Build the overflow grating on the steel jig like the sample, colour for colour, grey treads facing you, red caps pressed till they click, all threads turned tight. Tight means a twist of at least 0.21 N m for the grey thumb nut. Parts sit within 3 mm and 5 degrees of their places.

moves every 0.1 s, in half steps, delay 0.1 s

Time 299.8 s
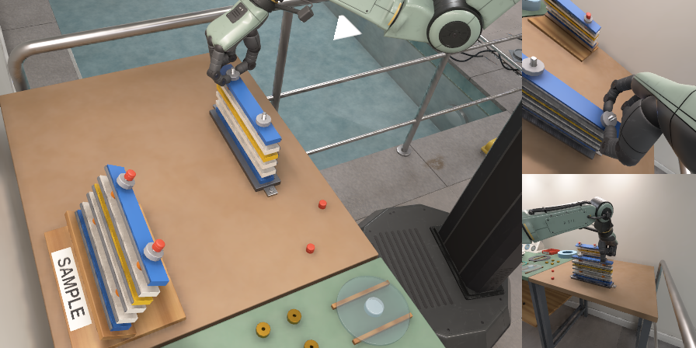C549 R499674466501600499411500455008t518537628i535574630m508554576r486551568e608632468

R503500495502564500500t510517492i492480489
R503500495502564500500
R501500494502564500500t512517491i493480488
R501500494502564500500
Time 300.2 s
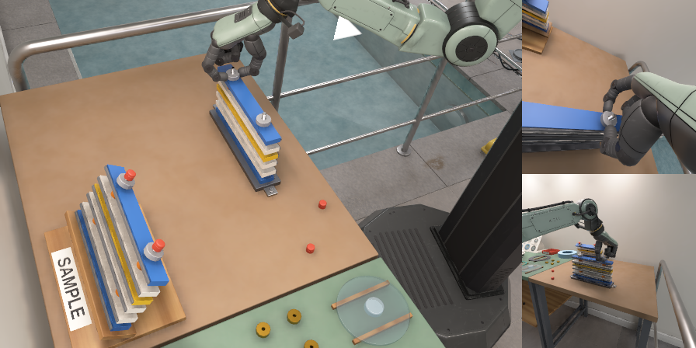C549 R500674466500600499400500509008t518537628i535574630m508554576r486551568e614636462

R501500494502566500500
R501500496502564498500t506518491i504481491
R501500496502558498500
R501500496502548500500
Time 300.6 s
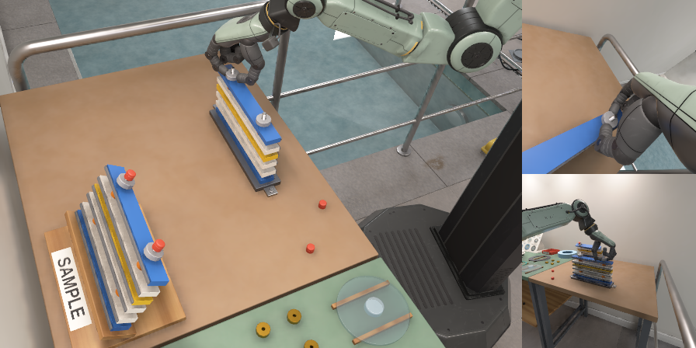C549 R500674466500600499416500554011t525536628i523576630m508554576r486551568e612635457

R500498498502526500500
hold
R500498500500502498500
hold
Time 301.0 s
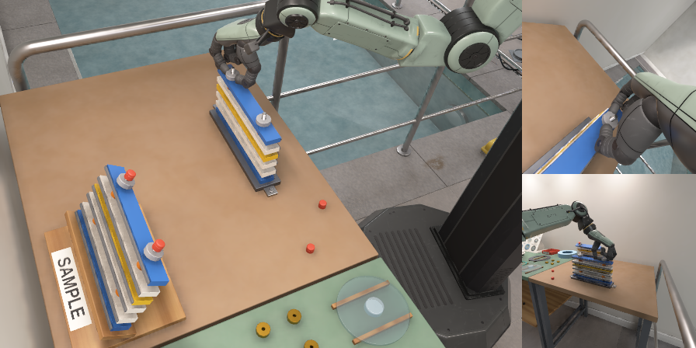C549 R500674465499600500429500570011t525535628i524576630m508554576r486551568e610634455

R500500498500508500500
R500500498500522500500
R500500498500534500500
R500500498500540498500
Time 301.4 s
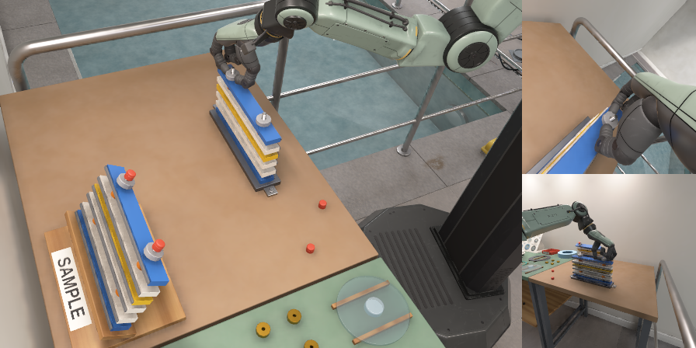C549 R500674465500600500434500575011t525535628i524576630m508554576r486551568e608633454

R500500498500536498500
R500498498500522500500
hold
hold
